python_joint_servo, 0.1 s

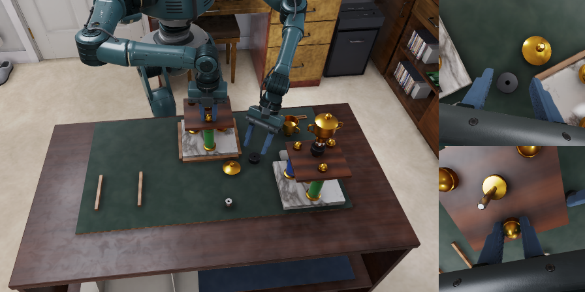R joints 93 33 -96 91 -88 86 -90, 499 -141 175, 1 -1 -100, 53 85 -1, 23. L joints 82 11 -103 59 -78 43 -20, 608 -33 78, 24 -47 -85, -89 -46 0, 53. Torso joints 404. Base. Camera 1184 -500 925, -57 33 -76, 51 86 -1
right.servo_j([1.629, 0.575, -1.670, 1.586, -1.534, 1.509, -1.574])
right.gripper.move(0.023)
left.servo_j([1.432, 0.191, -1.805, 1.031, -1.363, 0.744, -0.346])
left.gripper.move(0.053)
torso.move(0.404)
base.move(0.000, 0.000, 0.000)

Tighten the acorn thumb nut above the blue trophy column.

right.servo_j([1.628, 0.572, -1.670, 1.587, -1.540, 1.513, -1.212])
right.gripper.move(0.012)
